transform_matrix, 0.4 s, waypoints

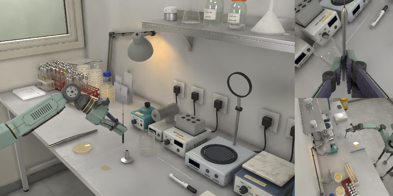R 635 -499 950, 61 -47 -64, -75 -59 -28, 6. Camera 41 -1354 1494, 60 71 -37, 76 -65 0
matrix: 0.245 -0.753 0.611 0.635 -0.653 -0.594 -0.470 -0.499 0.717 -0.283 -0.637 0.950; gripper: 0.006

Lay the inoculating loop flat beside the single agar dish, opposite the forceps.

matrix: -0.052 -0.803 0.593 0.626 -0.909 -0.207 -0.361 -0.481 0.413 -0.558 -0.720 0.937; gripper: 0.000
